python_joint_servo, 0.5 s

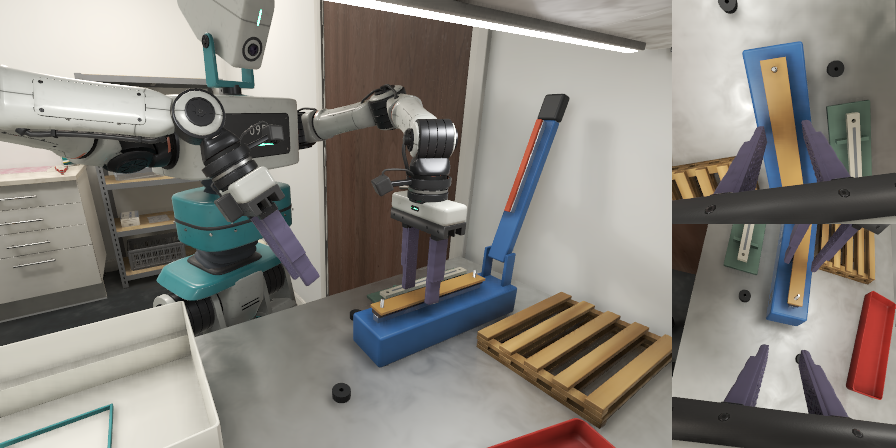R joints 124 64 -118 131 -91 56 -1, 433 -174 168, 38 31 -87, 88 -40 24, 42. L joints 103 1 -112 58 -67 79 -62, 550 4 99, 0 0 -100, -91 41 0, 49. Torso joints 374. Base. Camera 759 -511 398, -58 75 -31, 79 61 -1
right.servo_j([2.159, 1.111, -2.057, 2.290, -1.590, 0.985, -0.017])
right.gripper.move(0.042)
left.servo_j([1.790, 0.014, -1.961, 1.008, -1.170, 1.373, -1.081])
left.gripper.move(0.049)
torso.move(0.374)
base.move(0.000, 0.000, 0.000)

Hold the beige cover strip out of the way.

left.servo_j([1.773, 0.015, -1.968, 1.014, -1.181, 1.354, -1.077])
left.gripper.move(0.022)
